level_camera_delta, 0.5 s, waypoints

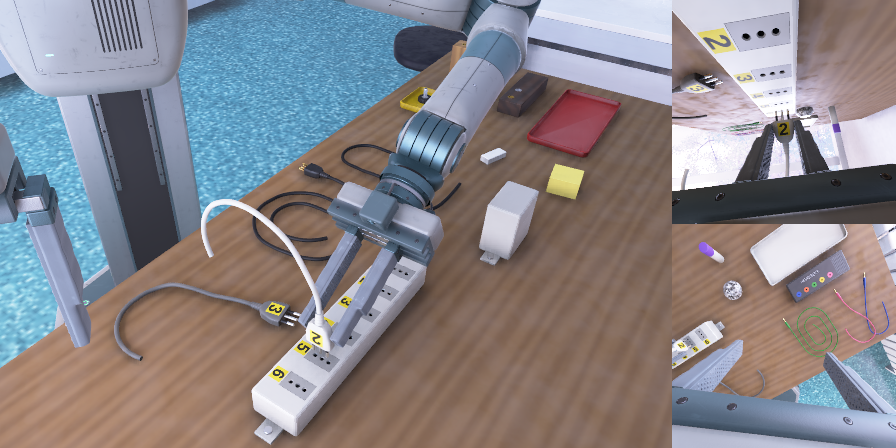R -260 339 284, 0 100 0, -97 0 -26, 128. L -6 498 445, -50 49 -72, 82 0 -57, 33. Camera 584, 1 62 78, 100 -1 0

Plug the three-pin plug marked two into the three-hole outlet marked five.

R500500500500500500500 L502509500500499503490
